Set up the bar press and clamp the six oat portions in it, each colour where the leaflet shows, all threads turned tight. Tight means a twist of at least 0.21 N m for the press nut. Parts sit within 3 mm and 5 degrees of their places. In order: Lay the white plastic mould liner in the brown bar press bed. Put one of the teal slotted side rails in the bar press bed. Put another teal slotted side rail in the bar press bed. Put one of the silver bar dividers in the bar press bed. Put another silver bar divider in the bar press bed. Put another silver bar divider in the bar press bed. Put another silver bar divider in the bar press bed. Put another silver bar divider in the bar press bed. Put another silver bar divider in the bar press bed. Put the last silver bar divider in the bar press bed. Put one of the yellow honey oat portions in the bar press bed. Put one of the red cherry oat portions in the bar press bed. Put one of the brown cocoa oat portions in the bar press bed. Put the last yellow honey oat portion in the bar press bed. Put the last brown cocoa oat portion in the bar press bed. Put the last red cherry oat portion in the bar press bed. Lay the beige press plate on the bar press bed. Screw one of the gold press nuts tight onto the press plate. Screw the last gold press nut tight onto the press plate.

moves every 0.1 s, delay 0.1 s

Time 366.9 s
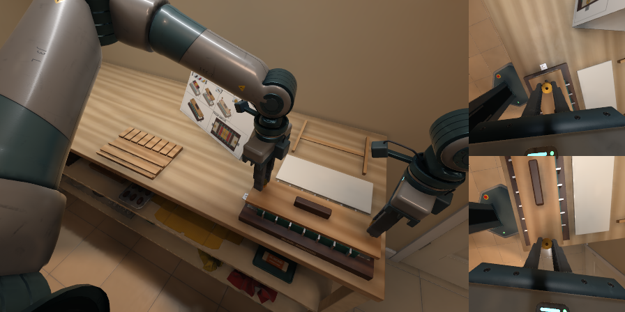C546 R585617302500600500565500576025e658553259 L521617335500600500558500582025e443517349

R501502497500492500500 L497502501500494500500
R500504499500495499500 L498504500500496500500
R499504499 L499504499
L499503499
hold
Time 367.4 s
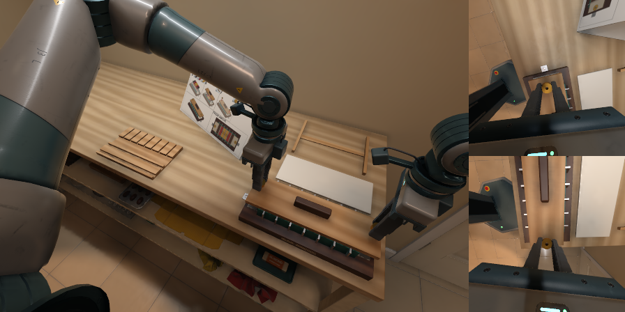C546 R585618302500600500561500579025e658554259 L520618335500600500554500584025e443517349

R499500499
hold
hold
R499504499 L499504499
R499508499 L499508499
R499509499 L499510499
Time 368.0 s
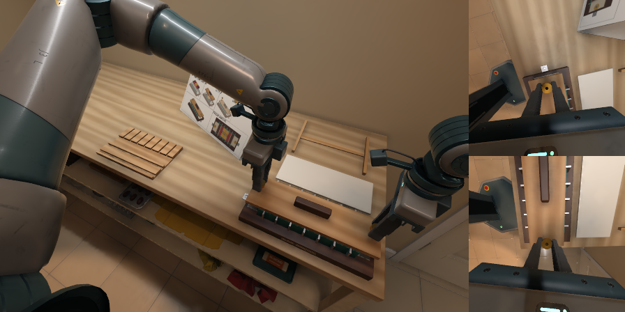C546 R585620302500600500561500579025e658554259 L520619335500600500554500584025e444518349

R499507499 L499508500
R499504499
R499502499500504500500 L499501499500504499500
R499501499500524500500 L500500499500524500500
R499501499500546500500e500500500 L500500499500546500500e499508502
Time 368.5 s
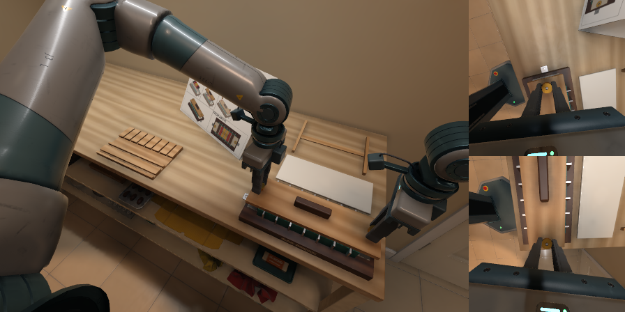C546 R585622302500600500570500571025e658556259 L520621335499600500564500577025e444520350

R499501499500564500500 L500500499500564500500
R499501499500573500500 L500500499500572500500
R499501499500576500500 L500500499499576500500e497513504
R499501499500577500500 L500500499499577500500
R499501499501578500500e500501499 L500500499499577500500e498510503
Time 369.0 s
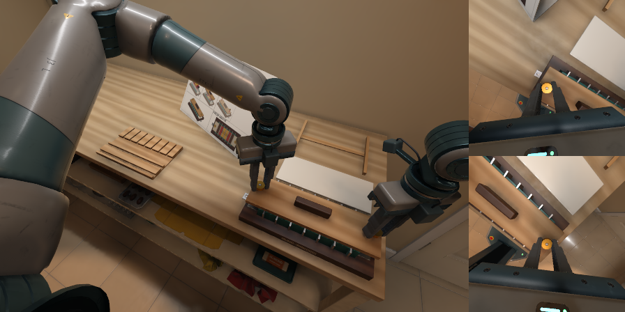C546 R585622302500600500598500481025e658556259 L521621335500600500599500489025e443524351

R499501499501578500500 L500500499499577500500
R499501499500578500500 L500500499500577500500
R499501499500578501500e500502499 L500500499500577500500e499510502
R499501499500578501500 L500500499500577500500
R499501499500578500500 L500500499499577500500
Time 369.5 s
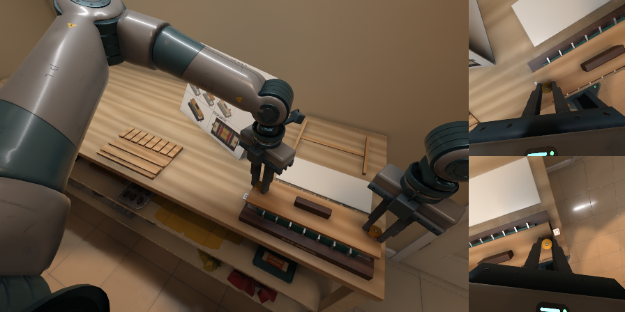C546 R585621302500600500541500409025e658556259 L521621335500600500549500413025e442527352

R499501498500578500500 L500500499499577500500e499509502
R499501498501578500500 L500500499499577500500
R499500498501578500500e501500499 L499500499500577500500
R499500498500578500500 L499500499500577500500
R499500499500578500500 L499500499500577500500e498509502
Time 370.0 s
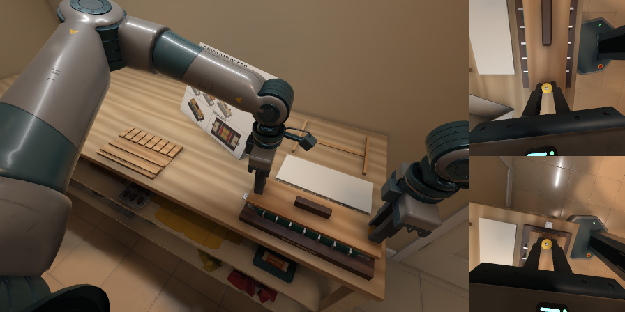C546 R585621302500600500432500427025e658556259 L521621335500600500439500421025e441530352

R499500499500578500500 L499500499499577500500
R499500499500578500500 L499500499499577500500e498508502
R499500499501577500500 L499500499499577500500
R499500499501577500500 L499500499500577500500e499507501
R499500499500577500500 L499500499500577500500
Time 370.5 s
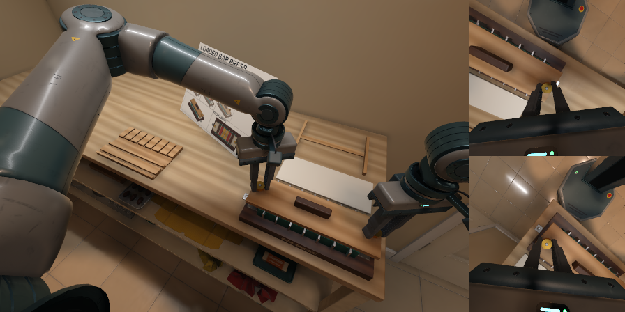C546 R585622302500600500401500513025e658557259 L521622335500600500400500503025e440533353

R499500499500577500500e501501500 L499500499500577500500
R499500499500577500500 L499500499500577500500e499507501
R499500499500578500500 L499500499500577500500
R499500499500578500500 L499500499500577500500
R499500499500577500500 L499500500500576500500e499506501
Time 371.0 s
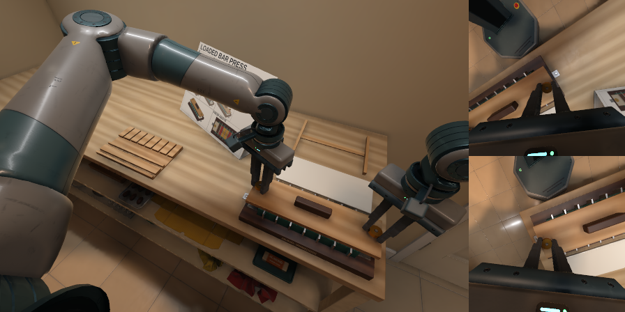C546 R585622302500600500474500597025e658557259 L520621335500600500463500593025e440536353

R499500499500560500500 L499500499500560500500
R499500499500537500500 L499500499500537500500
hold
hold
hold
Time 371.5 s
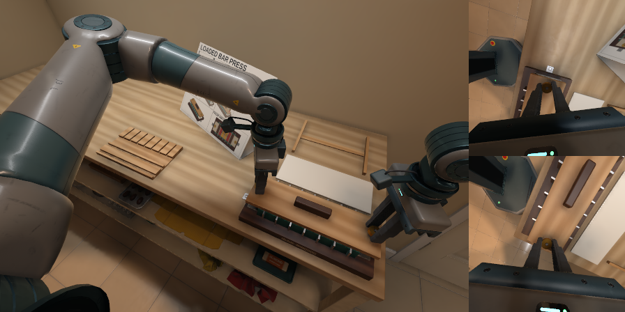C546 R585622302500600500516500599025e658558259 L520622335500600500505500600025e439536353

L499500499500501500500
hold
hold
R499500499500476500511 L499500499500477500511
R499500499500453500500 L500500499500453500500e502498500
R499500499500434500500 L500500499500434500500
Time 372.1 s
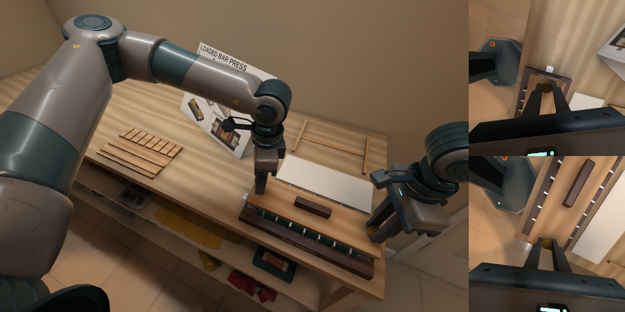C546 R585622302500600500506500600035e658558259 L520622335500600500495500600036e439536353

R499499499500427500500e500497500 L500499499500427500500e504494499
R499499499500424500500 L499499499500425500500
R499499499501423500500 L499499499500424500500
R499499499501423500500 L499499499500423500500e503495499
R499499499501423500500 L500499499500423500500
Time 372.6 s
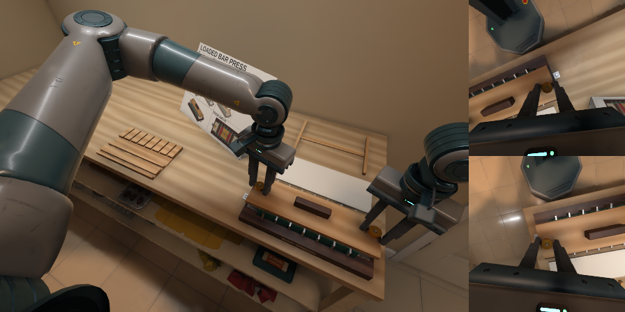C546 R585622301500600500413500549036e658558259 L520622335500600500408500540036e440534353

R500499499500423500500e499498501 L500499499500423500500
R500499499500423500500 L500499499500424500500
R499499500500423500500 L499499500500424500500e502494499
R499499500500423500500 L499499500500423500500
R499499500500423500500e500499501 L499499500501423500500
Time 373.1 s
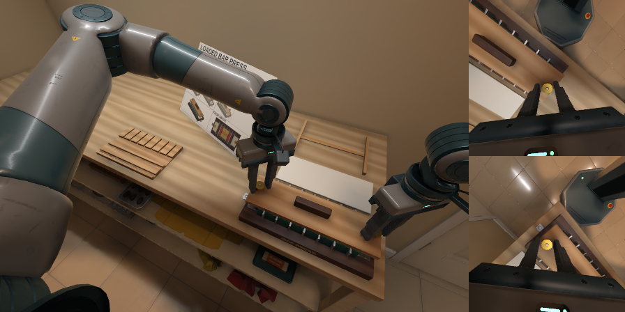C546 R585622301500600500409500458036e658557259 L521622335500600500414499449036e441532353

R499499499500423500500 L499499499501423500500
R499499499501423500500e500497501 L499499499501423500500e502493499
R499499499501423500500 L499499499500423500500
R499499499501423500500 L499499499500424499500e502492498
R499499499500423499500 L499500499500424499500
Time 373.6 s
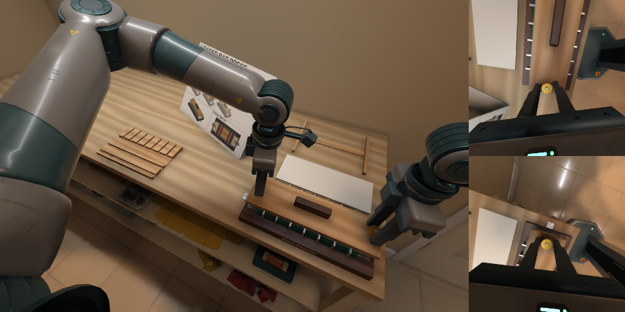C546 R585622302500600500492500400036e658556258 L521622335499600500502500400036e442529352

R499499499500423499500 L499499500501424500500
R499499499500423499500e499498502 L499499500500423500500e503492498
R499499499500423500500 L499499500500423500500
R499499499500423500500 L499499499501423500500
R499499499500423499500 L498499499501423500500
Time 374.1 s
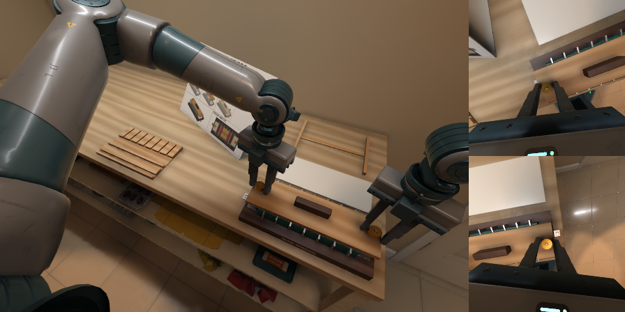C546 R585622301500600500589501454036e658556258 L521622335500600500592500462036e442525351

R499499500500423499500e499498502 L498499499500423500500e504490497
R499499500500423499500 L499499499500423500500
R499499499500423499500 L499499499500423500500
R499499499500423500500 L499500499500424500500
R499499499500439500500e499500501 L499499499500440500500
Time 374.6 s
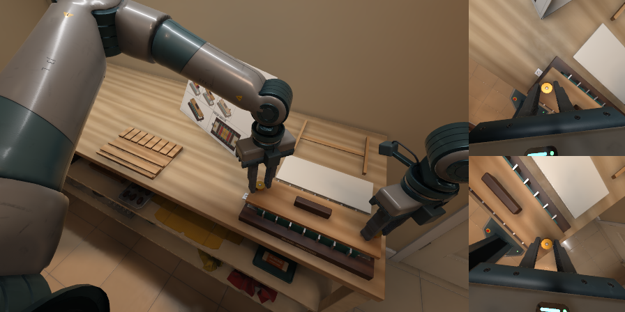C546 R585622301500600500589500545036e658556259 L520622335500600500585500553036e444521350

R499499499500462500500 L499499499500463500500
hold
hold
hold
hold
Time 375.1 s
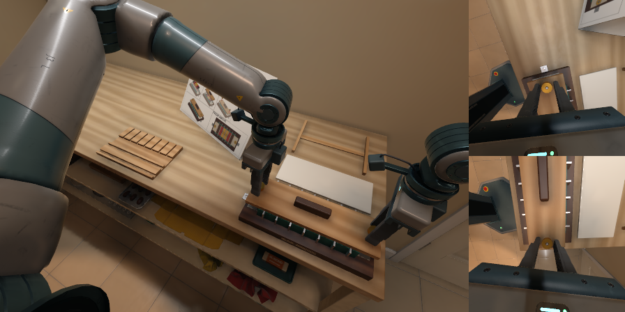C546 R585622301500600500561500579036e658556258 L521622335500600500555500584036e444520350

R499499500500524500464 L499500499500524500464
R499499500500548500500e499500502 L499500499500547500500e499507502
R499499500500566500500 L499500500500566500500
R499499499500573500500 L499500500500573500500
R499499499500576500500e499501501 L499500500500576500500e497511503
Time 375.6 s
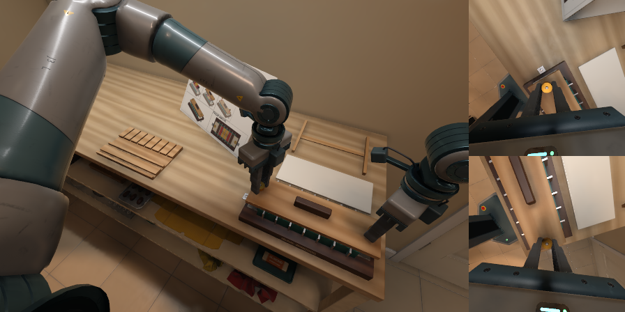C546 R585622302500600500591500541025e658556259 L521622335499600500588501548026e444523351

R499499499500577500500 L499500500500576499500
R499499499500577500500 L499500499500577499500
R499499499500577500500e499501501 L499500499500577500500e497510503
R499499499500577500500 L499500499500577500500
R499499499500577500500 L499500499500577500500
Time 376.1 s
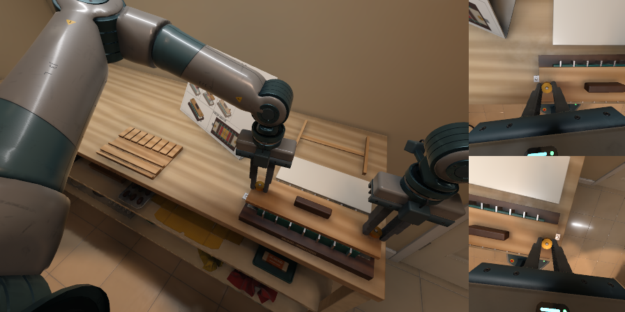C546 R585622301500600500574500433025e658556259 L520622335499600500579501439025e443526351

R499499499500578500500e500501500 L500500499499577500500e498509502
R500499499500578500500 L500500499499577500500
R500499499500578500500 L500500499499577500500
R500499499500577500500e500501500 L500500499499577500500e498509502
R500499499500577500500 L499500499499577500500
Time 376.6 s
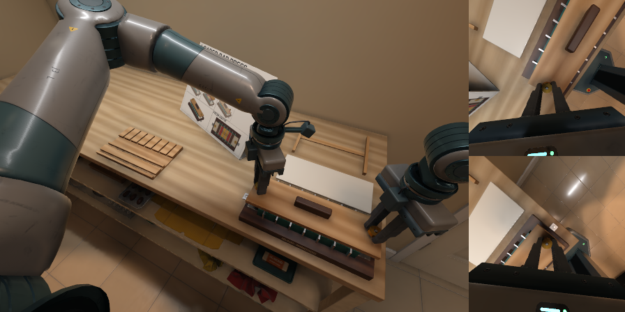C546 R585622302500600500487500401025e658557259 L521622335499600500497500400025e442529352

R500499499501577500500 L499500499499577500500
R500499499501577500500e500501499 L499500499499577500500e497510502
R499499499501577500500 L499500499499577500500
R499499498500577500500 L499500499500577500500e500507501
R499499498500578500500 L499500499500577500500
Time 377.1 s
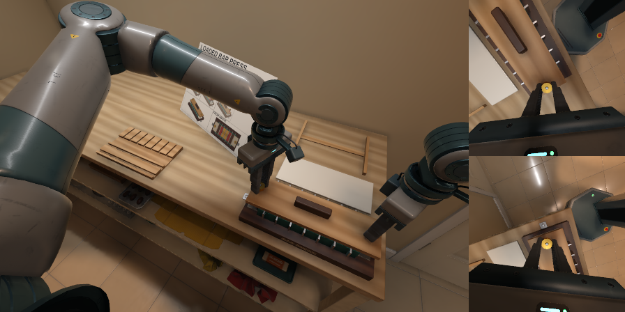C546 R585622302500600500407500462025e658557259 L520622335500600500411500454025e440533353

R499499498500578500500e499500501 L499500499500577500500
R499499498500577500500 L499500499500577500500
R499499498500577500500 L499500499500577500500
R499499498500577500500e500501499 L499500499500576500500e502506500
R499499498500577500500 L499500499500576500500
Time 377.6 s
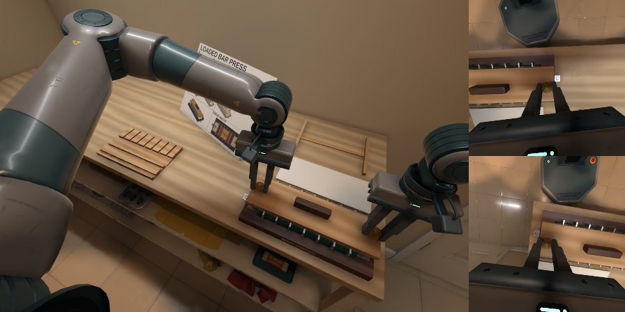C546 R585623302500600500422500562025e658558259 L520622335500600500416500555025e440535353

R499499498500577500500 L499500499500577500500
R499499498500577500500 L499500499500576500500
R498499499500561500500e501501501 L499499499500560500500e500505501
R498499499500538500500 L499499499500537500500
hold
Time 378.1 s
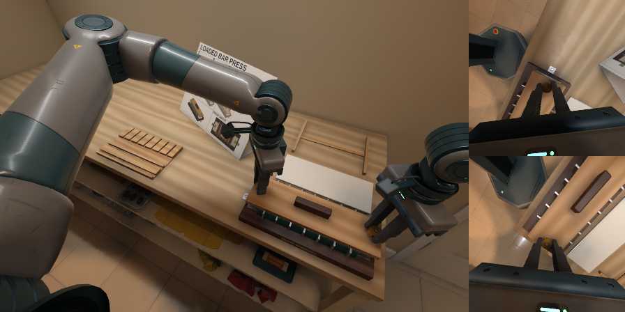C546 R585622302500600500508500600025e658558259 L520622335500600500497500600025e439537353

hold
hold
L499499499500501500500
hold
R498499499500499500511 L499499499500500500511
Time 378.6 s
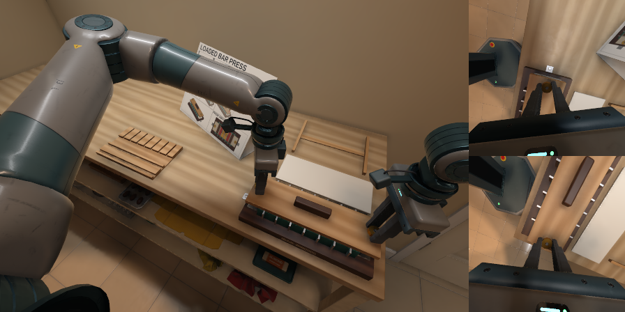C546 R585622302500600500518500598025e658558259 L520622335500600500507500600025e439536353

R498499499500483500500 L499499499500483500500
R499499499500460500500 L499499499500460500500
R499499499500440500500e501499500 L499500499500441500500e501498500
R500499499500429500500 L499500499500430500500
R499499499501425500500 L499499499500426500500e503494499
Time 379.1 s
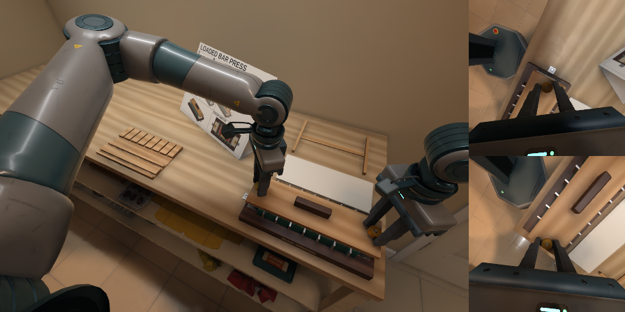C546 R585622301500600500475500597036e658558259 L520622335500600500465500594036e440536353

R499499499501423500500 L499499499500424500500
R499499500501423500500 L499499499500423500500
R499499500500423500500e499498501 L499500499500423500500e502494499
R499499500500423499500 L499499500500423500500
R499499499500422499500 L499499500500423500500
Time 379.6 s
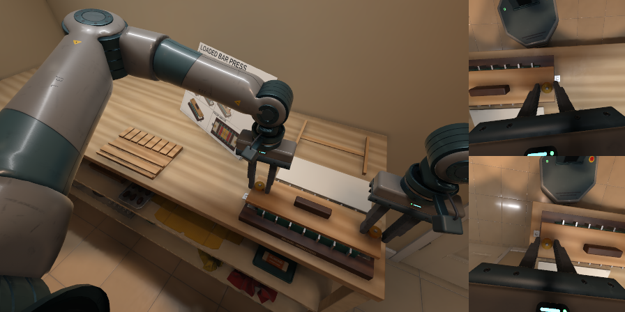C546 R585622302500600500404500527036e658557259 L520622335499600500401499517036e441533353

R499499499500422500500e499499501 L499499500501423500500
R499499499500423500500 L499499499501423500500
R499499499500423500500 L499499499501424500500e502494499
R499500499500423500500e501497500 L500500499500424499500
R499499499500423500500 L500499499500423499500e501494498
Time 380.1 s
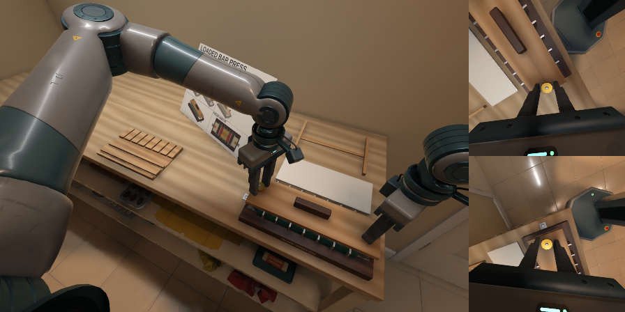C546 R585623301500600500430500429036e658558259 L520622335499600500437500423036e441531353

R499498500500423500500 L499499499500423499500
R499498499500423500500 L499498499501423500500
R499499499500423500500 L499500499500423500500e503493499
R499500499500423500500 L499499499500423500500
R499499499500423500500 L499499500500423500500
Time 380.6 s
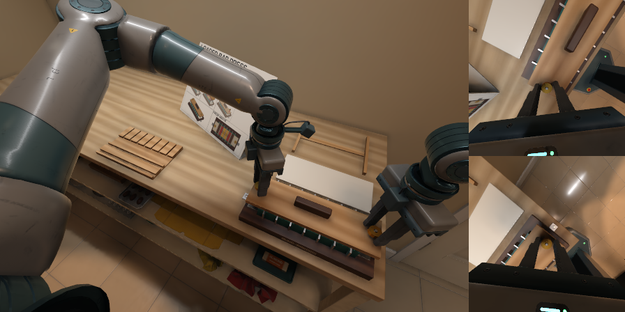C546 R585622301500600500538500407036e658556258 L521622335500600500546500411036e442528352

R499499500500422499500 L499499499501424500500
R499499500500422499500e499499502 L499499499501424500500e504492498
R499499499500422499500 L499499499501424500500
R499499499500423500500 L499499499500423500500e505489497
R499499499500423500500 L499500499500423500500
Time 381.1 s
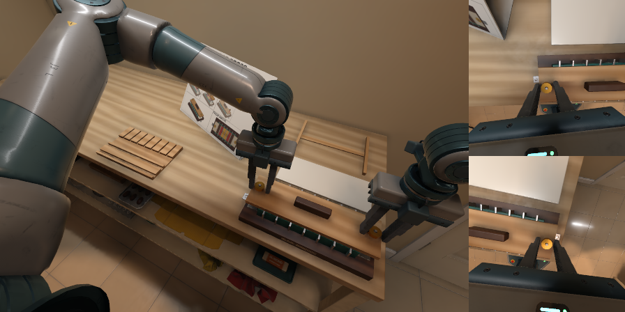C546 R585622302500600500598500478036e658556259 L521622335500600500599500485036e443525351

R499499499500423500500e499499501 L499499499500423500500
R499499499500423500500 L499499499500423500500
R499499499500434500500 L499499499500434500500
R499499500500456500500 L499499500500456500500
hold
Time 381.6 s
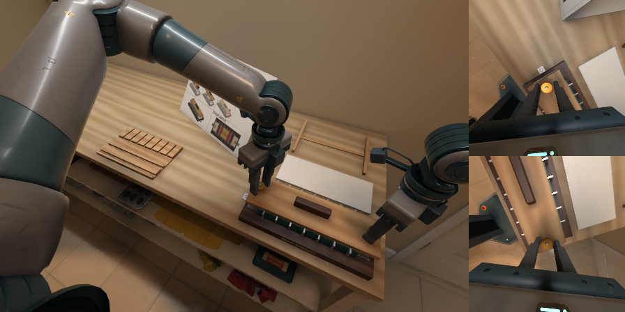C546 R585622301500600500567500574036e658556259 L521622335500600500562500579036e444521350

hold
hold
R499499499
hold
R499499499501510500464 L499499499500510500464
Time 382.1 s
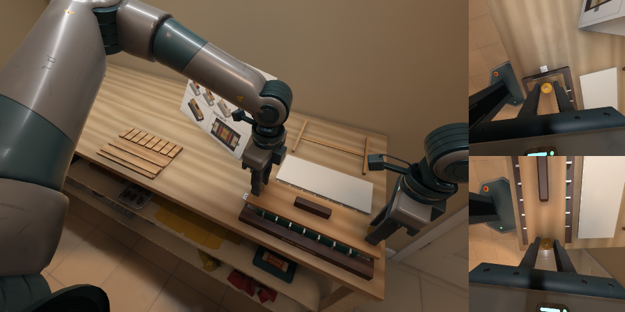C546 R585622302500600500562500579036e658556259 L521622335500600500556501583036e444521350

R499499499501532500500e500497500 L499499499500532500500
R499499499500554500500 L499499499500554500500e498507502
R499499499500568500500 L499500499500568500500
R499499499500574500500 L499500499500574499500
R499499499500576500500 L499500499500576499500e497511503
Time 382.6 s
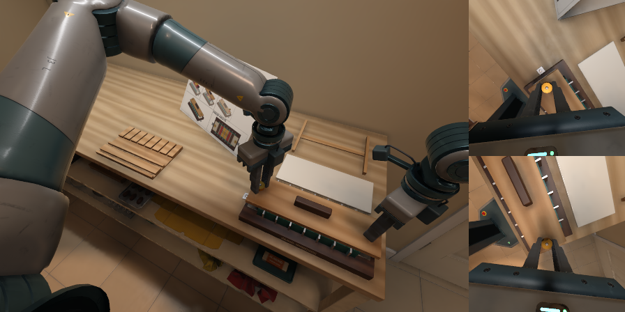C546 R585622302500600500594500533026e658555258 L521622335499600500591501540026e443523351

R499499499500577500500 L499500499500576500500
R499499499500577500500 L499500500500577500500
R499499499500578500500 L499499500500577500500e498509502
R499499499500578500500 L500499499500577500500
R499499499500578500500e500500501 L500499499500577500500
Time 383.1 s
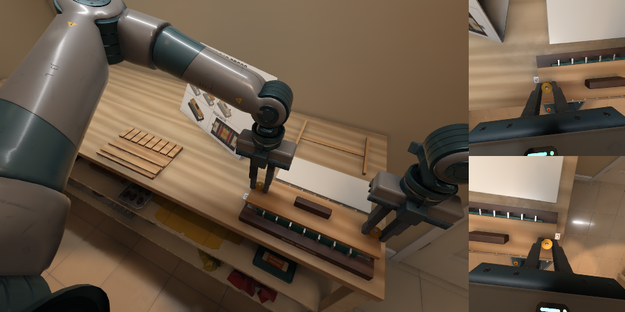C546 R585622302500600500575500434026e658557259 L520622335499600500580501441026e442527352

R499499499500577500500 L500499499499577500500
R499499499500577501500 L500499499499577500500e498509502
R499499499500577501500 L500500499499576500500
R499499499500577500500e501501500 L500500499499576499500
R499499499500577500500 L499500499500576499500
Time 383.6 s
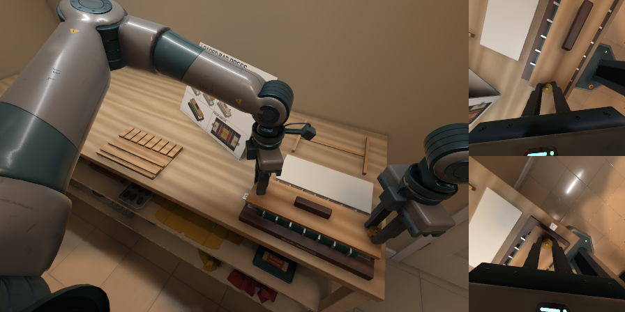C546 R585622302500600500479500402026e658557259 L521622335499600500488499401025e441530352

R499499499500577500500 L499500499500577499500e499506501
R499499499500578500500 L499500499500577500500
R499499499500578500500 L499500499500577500500
R499499498500577500500e499501501 L499500499500577500500
R499499498500577500500 L499500499500577500500
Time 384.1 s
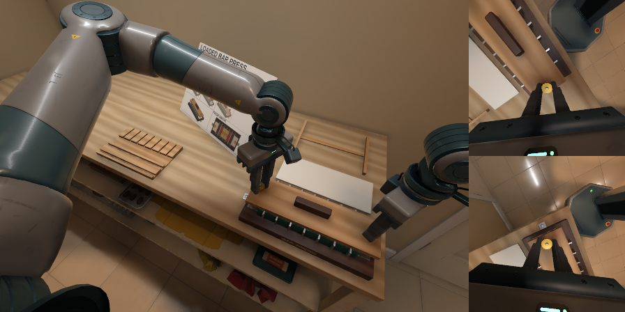C546 R585622302500600500402500481026e658558259 L520622335500600500404500471025e441533353

R499499498500577500500 L499500499500577500500
R499499498500577500500e500501500 L499500499499577500500e498507501
R499499498500577500500 L499500499499577500500
R499499498500577500500 L500500499499577500500
R499499499500577500500e500501500 L500500499500576500500e499507501
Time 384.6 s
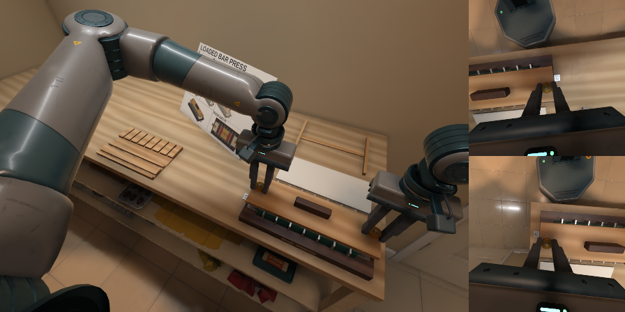C546 R585623302500600500427500569026e658558259 L520622335500600500421500561025e440535353

R499499499500578500500 L500500499500576500500
R499499499500572500500 L500500499500571500500
R499499499500552500500 L500499499500551500500e501502500
L500499499500529500500
hold
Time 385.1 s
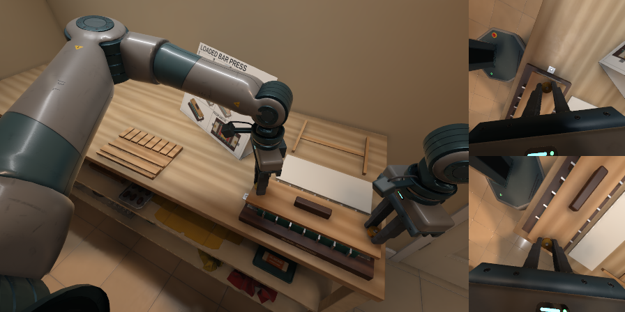C546 R585622302500600500514500599026e658559259 L520622335500600500503500600025e440536353

hold
hold
hold
R499499499500477500510e501496500 L500499499500476500511
R499499499500453500500 L500499499500453500500
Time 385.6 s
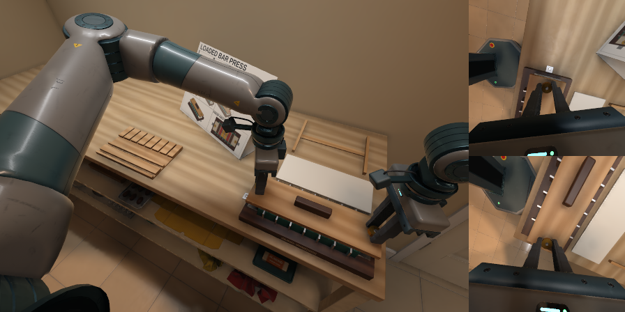C546 R585622302500600500516500599029e658558259 L520622335500600500506500600025e440536353

R499499499500434500500 L500499499500434500500
R499499499500427500500 L499499499500427500500e502497500
R499499499500424500500 L499500499500424500500
R499499499500424500500 L498500499500424500500e500495500
R499500499500423500500 L499500499500423500500
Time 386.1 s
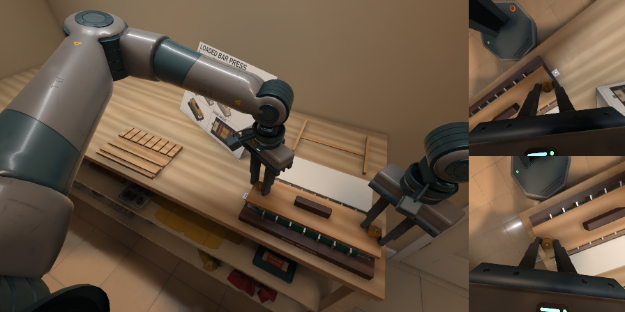C546 R585622301500600500426500567036e658558259 L521622335499600500419500559036e441535353

R499499499500423500500e499498501 L499499499500423500500
R499499499500423500500 L499499499500423499500
R499499500500423500500 L499499500501423499500e500495499
R498499500500423500500 L499499500501424500500
R499499500500423500500e500498500 L499499499500424500500e504493498
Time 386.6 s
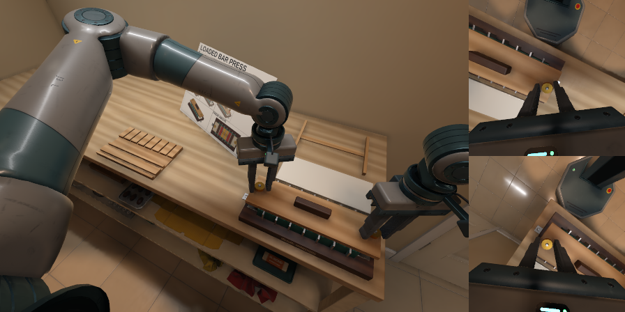C546 R585623301500600500402500478036e658558259 L521623335500600500405500468036e441533353

R499499499500423500500 L499499499500423500500
R499499499500423500500 L499499499500423500500
R499499499500423500500e500498500 L499499499500423500500e502494499
R499499499500423500500 L499499499501423500500
R499499499500423500500 L499499499501423500500
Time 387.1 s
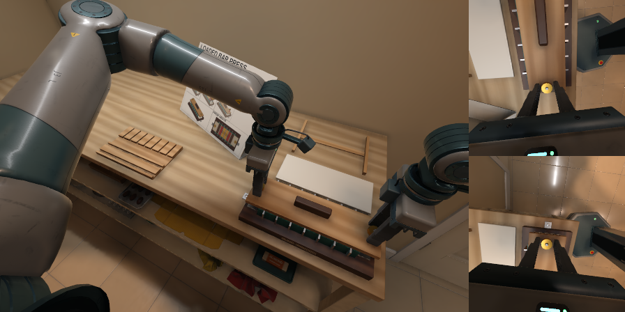C546 R585622302500600500481500402036e658557259 L521622335499600500491500400036e442530352

R499499499500423500500 L499499499501423500500e502493499
R499499499500423500500 L499499499500424499500
R499499499500423500500e498497502 L499499500500424499500
R499499499500423499500 L499500500500423500500
R499499500500423499500 L499499500501423500500e504491498
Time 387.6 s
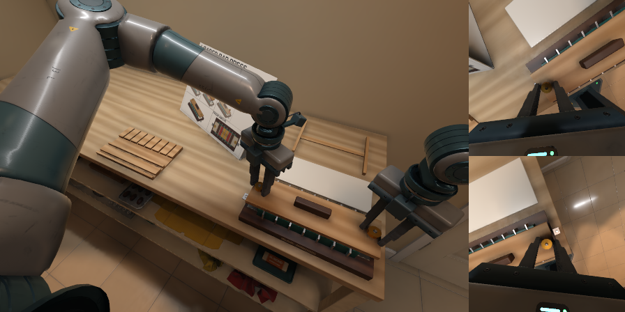C546 R585623301500600500569500428036e658557258 L520623335500600500576500434036e442528352

R499499500500422500500 L499499499501423500500
R499499499500423500500 L499499499501423500500e504489497
R499499499500423500500e499499501 L499499499500423500500
R499499499500423500500 L499499499500423500500
R499499499500423499500 L499499499500424500500
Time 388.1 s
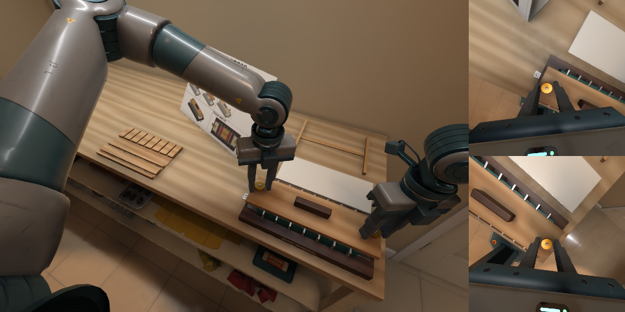C546 R585623302500600500597500525036e658556259 L521623335500600500594500534036e443523351

R499499499500440499500 L499500499500440500500
R499499500501463500500 L499499499500463500500
R499499500501483500500
hold
hold
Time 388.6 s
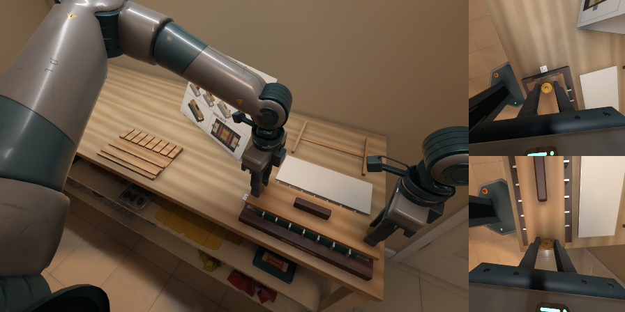C546 R585624302500600500563500578036e658557258 L521623335500600500556500583036e444522350

hold
R499499499500523500463 L499500499500524500464
R499499499500547500500 L499500499500547500500
R499499499500566500500 L499500499500566500500e497510503
R499499499500573500500 L499499499500573500500
